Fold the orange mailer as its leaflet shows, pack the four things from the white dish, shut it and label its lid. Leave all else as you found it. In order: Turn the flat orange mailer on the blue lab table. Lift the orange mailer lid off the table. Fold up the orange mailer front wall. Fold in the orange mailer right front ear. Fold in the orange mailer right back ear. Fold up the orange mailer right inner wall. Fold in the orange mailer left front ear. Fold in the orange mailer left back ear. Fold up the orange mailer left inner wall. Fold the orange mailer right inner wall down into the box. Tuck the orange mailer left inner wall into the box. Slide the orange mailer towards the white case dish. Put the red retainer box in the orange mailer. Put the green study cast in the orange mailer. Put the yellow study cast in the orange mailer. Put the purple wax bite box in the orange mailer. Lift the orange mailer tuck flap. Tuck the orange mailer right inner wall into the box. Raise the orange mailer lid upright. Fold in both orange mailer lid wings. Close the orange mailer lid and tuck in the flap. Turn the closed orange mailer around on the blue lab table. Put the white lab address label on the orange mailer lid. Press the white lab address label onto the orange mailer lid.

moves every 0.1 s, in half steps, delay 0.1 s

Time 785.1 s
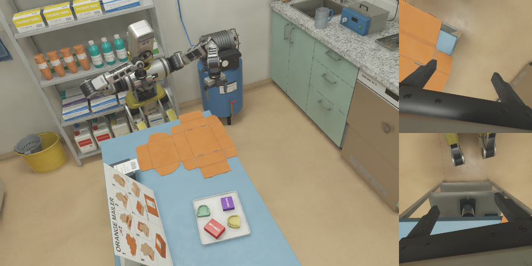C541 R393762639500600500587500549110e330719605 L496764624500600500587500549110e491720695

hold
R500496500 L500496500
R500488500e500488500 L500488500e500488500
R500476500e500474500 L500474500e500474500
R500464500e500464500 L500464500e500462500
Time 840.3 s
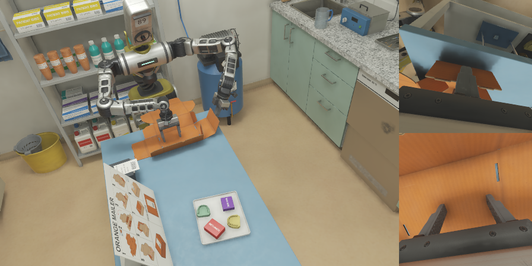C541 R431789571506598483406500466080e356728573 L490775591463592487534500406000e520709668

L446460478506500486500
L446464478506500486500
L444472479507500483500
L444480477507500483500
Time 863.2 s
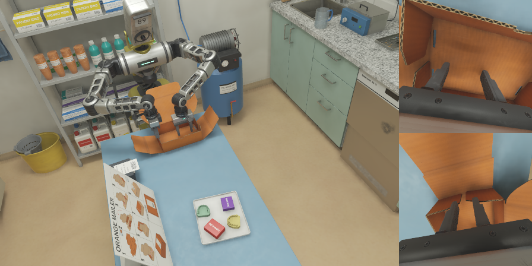C541 R413774564500600500467500594028e341722572 L449780577499600499406499467039e496705631

L559416501494500523500
L581442508493500522500
L598464517496500518500
L607476522497500515500
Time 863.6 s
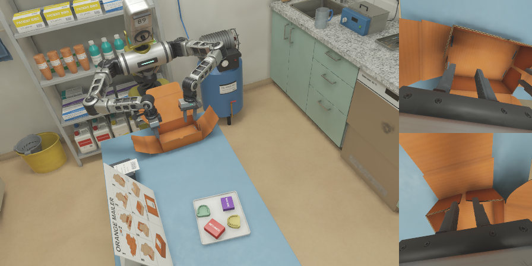C541 R413774564500600501467500594028e341722572 L460764577485599494407484467040e506702642

L610486523496500513500
L610492523489500510500
L608504523472500498500e541510598
L603514522454500490500
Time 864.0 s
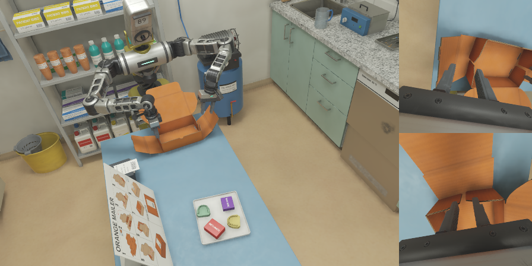C541 R413774564500600501467499594028e341722572 L484759583475596489409473468040e516705658

L593522520445502485500
L578528517444502488500
L541540506454506498500
L505548493466510508500
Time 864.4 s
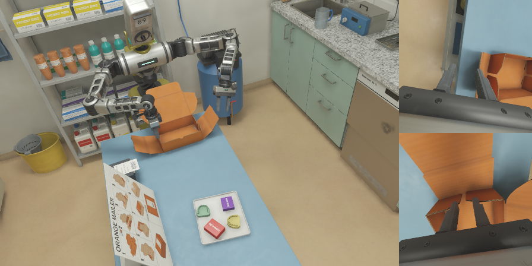C541 R413774564500600500466500594028e341723572 L505764588482585450406470482040e523713688

L482550478482506509500
L476544470495502503500
L481528476
hold
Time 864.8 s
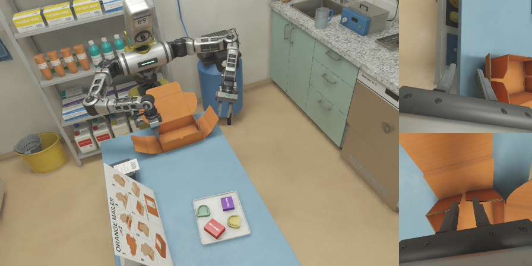C541 R413774564500600500467500594028e341723571 L502773584477578442407464490040e523716686

hold
hold
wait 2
L482484491502498499500
L462466483504496495500
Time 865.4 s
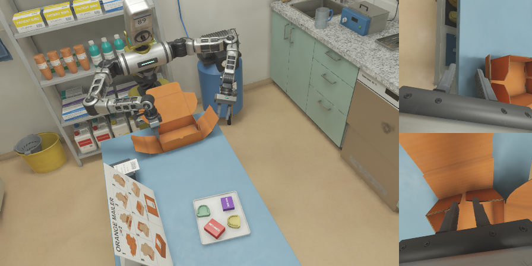C541 R413774564500600500467500594028e341723572 L501773584477578442407465489040e523716685

L452462480506494490500
L450466481510492488500
L450470481511490486500e492468448
L447474480510488484500
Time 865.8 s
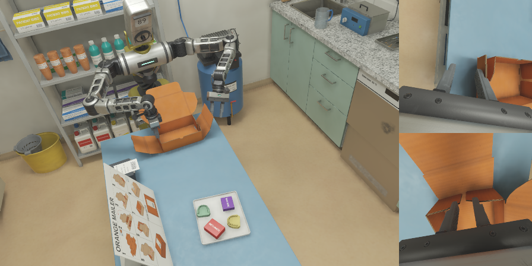C541 R413774564500600500467500594028e341723571 L490765580486582445405472483039e522710676

L445482481511488481500
L445490481511488481500
L443500480511488481500
L443508480509488482500
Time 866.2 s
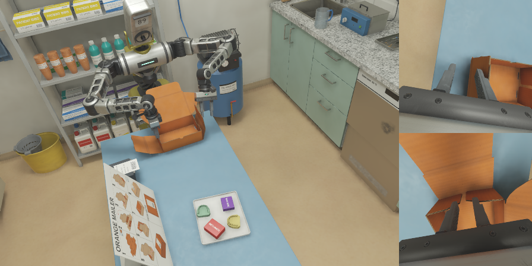C541 R413774564500600500467500594028e341723571 L480761577500587450404485474039e519706664

L448522482508490485500
L456534484507492487500
L470548489505496493500e472506454
L482556491
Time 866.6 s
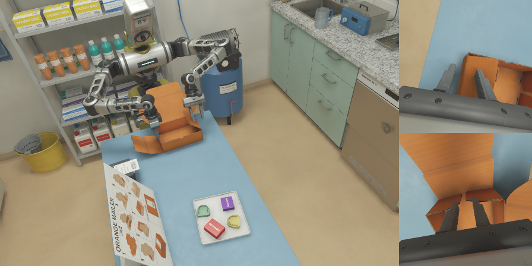C541 R413774564500600500467500594028e341723571 L469764573515588455406499466039e511704648

L496560497505502502500
L507558501512502505500
L510558502519500506500
L506556499523500506500
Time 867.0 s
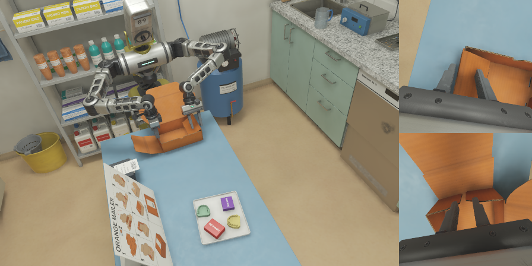C541 R413774564500600500467500594028e341723571 L467777573514591460406500466040e508709643

L504556500524498503500
L504550500521498503500
L504532500
L504512498504500500500
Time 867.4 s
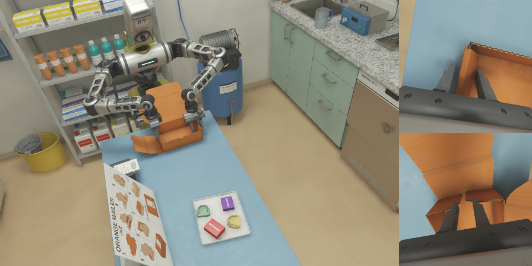C541 R413774564500600501467500594028e341723571 L467787573512596475406503465040e505713640

hold
hold
L504502498501500497470
L506502499502498495500
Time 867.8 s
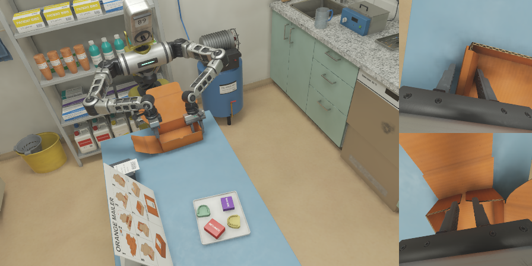C541 R413774564500600501467500594028e342723571 L467787573512596475406503465040e505713639

L511502499503498492500
L509508500504498491500
L504508498504498491500
L504506498504496491500
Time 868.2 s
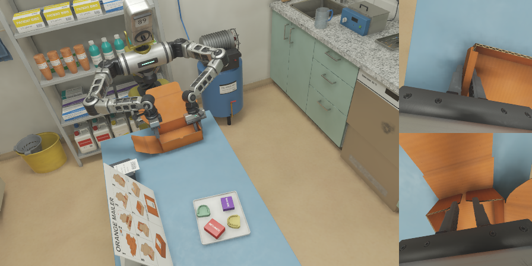C541 R414774564500600500467500594029e342723571 L469787574514596476406505465013e505713639

hold
L501504497504498494500
hold
hold
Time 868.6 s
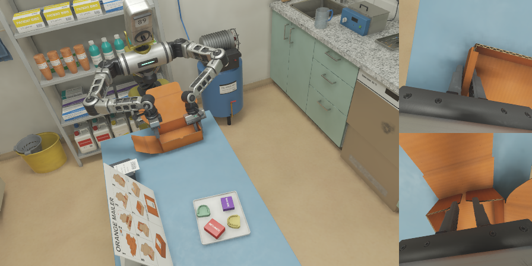C541 R414774564500600500467500594028e342723571 L469787574517596476407507464014e504712639

L504504498503498496510
L507506501501498497505
L507508501495498494500e500496500
L504510498487500493500e505496506
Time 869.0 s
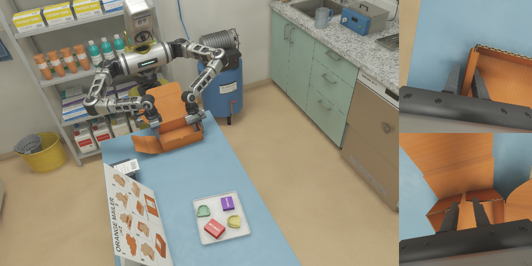C541 R414774564500600500467500594028e342723571 L470787574517596477407508464021e505712639

L504512500484500495500e506500508
Re498502501 L504514500484500495500e509506513
L504514500483500493500e510510511
L504520503481500494500e510514511
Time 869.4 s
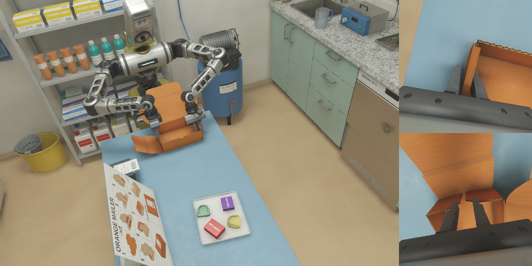C541 R414774564501600500467500594028e342722571 L470788573521591465407507463018e506712640

L503524505
L503526505494502496500
hold
hold
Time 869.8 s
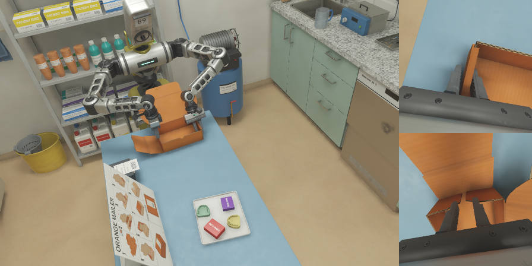C541 R414774564501600500466500594028e342722571 L470787573522590461407506463018e506712641

R496496497499500503512 L503526505494500496512
R496472497499498503500
R497458495497490499500
R498458492496478497500 L505524504
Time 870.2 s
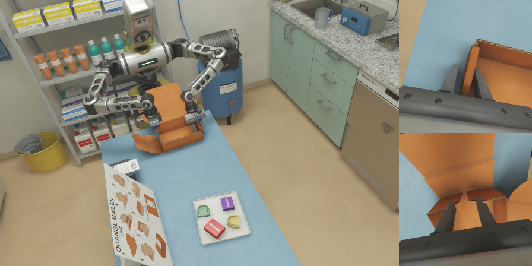C541 R413770563500600500465500594040e341720571 L470788573521590462407506463030e507712641

R497470490495462496500
R495480487493450495500
R491486482491444496500
R485488479492444493500
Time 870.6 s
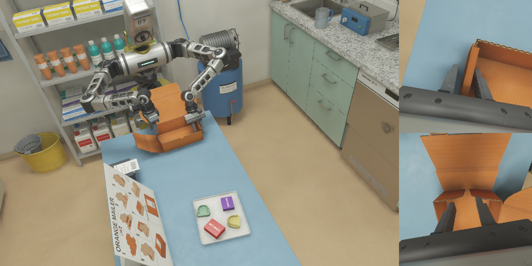C541 R412765561503600497443505582040e339718571 L470788573521590462407506463030e507712641

R470490472492444488500
R451494466493446486500
R441494463492446484500e417502522
R438494462492446484500e413502528
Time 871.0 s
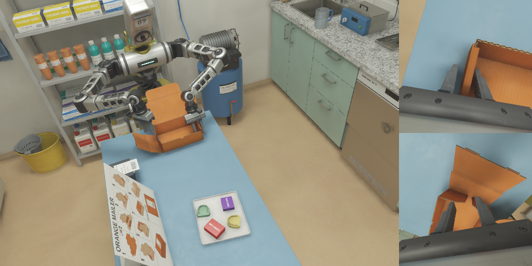C541 R404762555515599494414516547040e323718575 L470788573521590462407506463030e507712641

R437498465487446484500e420502532
R438502466482448487500
R441504467475450490500
R443510468468454494500
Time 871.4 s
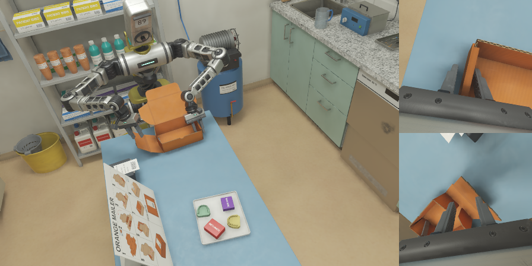C541 R390762547529595491405530508040e307719582 L470788573521590462407506463030e507713641

R442514469463456494500
R444514470463456494500
R451518473463458494500
R461526481467464492500
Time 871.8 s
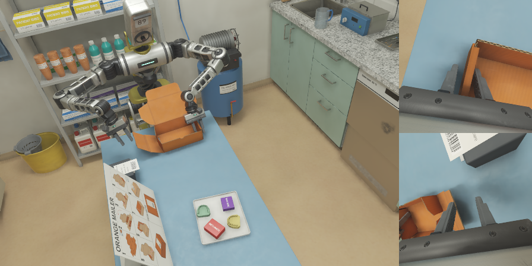C541 R379764542537590479409531474040e297720590 L470788573521590462407506463030e507713641

R479542490477476489500
R500554500487486484500
R515560503492492484500
R523558502494494488500
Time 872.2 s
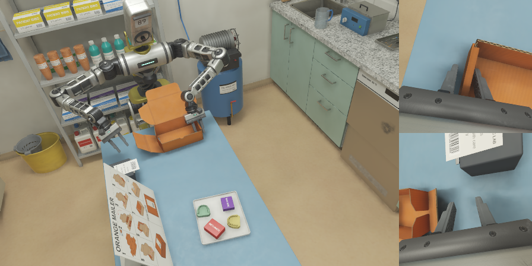C541 R374774540551581471420533450040e289723598 L470788573521590462407506463030e507713641

R533550499
R540540495
R529524494
R510510497
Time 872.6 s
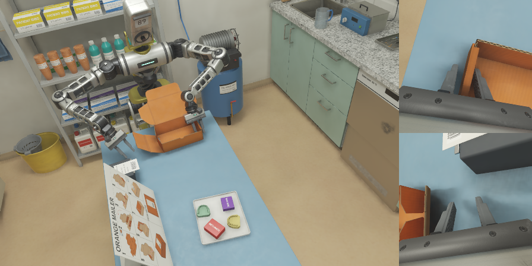C541 R380783539555578471422535448040e292726596 L470788573521590462407506463030e507713641

R500502500499500498500
hold
hold
hold
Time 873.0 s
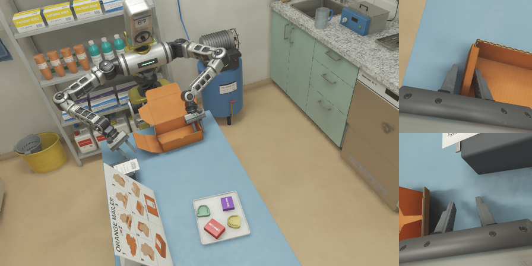C541 R381784539555578470422535448040e292727595 L470788573521590462407506463030e507713641

hold
R502498499
hold
hold
R500500500
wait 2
